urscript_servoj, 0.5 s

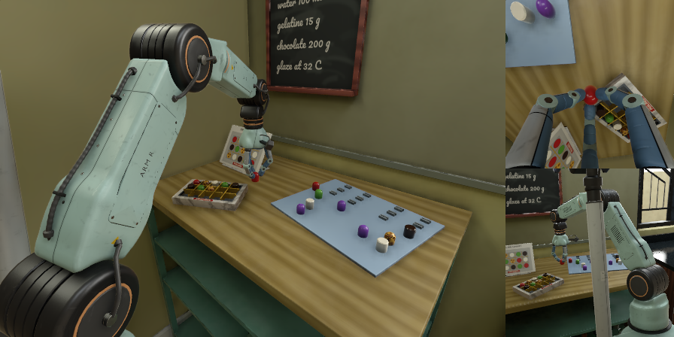R joints -23 26 77 -4 68 -111, 509 210 117, 1 0 -100, -71 71 -1, 18, tips 0 -16 147, 16 9 146, -15 9 146. Torso joints 232. Base. Camera -34 -344 454, 64 67 -39, 71 -70 -3
servoj([-0.3995, 0.4535, 1.3405, -0.0785, 1.1861, -1.9304])
rq_move(222)
set_thumb([0.000, -0.016, 0.147])
set_index([0.016, 0.009, 0.146])
set_middle([-0.015, 0.009, 0.146])
set_torso([0.232])
set_base([0.000, 0.000, 0.0000])

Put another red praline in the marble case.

servoj([-0.5971, 0.4919, 1.3713, -0.1075, 1.1314, -1.8347])
rq_move(248)
set_thumb([0.000, -0.012, 0.145])
set_index([0.011, 0.006, 0.144])
set_middle([-0.009, 0.005, 0.144])
